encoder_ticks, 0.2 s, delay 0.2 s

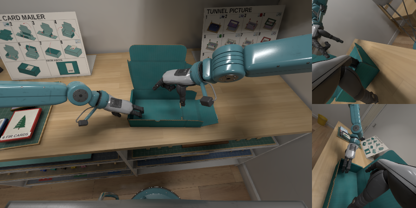R joints 111 39 -117 118 64 -27 35, 459 -45 152, 7 13 -99, 50 85 14, 72, tips 15 -13 123, 15 106 124, 6 43 75. L joints 89 48 -114 106 104 -20 -57, 452 114 29, 24 -13 -96, 4 99 -12, 79, tips 15 0 124, 21 -94 125, 4 -94 125. Torso joints 290. Base. Head 0 54. Camera 148 0 535, 58 0 -81, 0 -100 0
3307,2496,719,3389,2778,1737,2449,72,15,-13,123,15,106,124,6,43,75,3061,2591,754,3249,3231,1816,1396,79,15,0,124,21,-94,125,4,-94,125,290,0,0,2048,2048,2667

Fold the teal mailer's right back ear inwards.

3308,2494,718,3388,2782,1738,2447,72,15,-13,123,15,105,124,6,43,75,3066,2591,748,3256,3220,1820,1410,79,15,0,124,21,-94,125,4,-94,125,290,0,0,2048,2048,2667
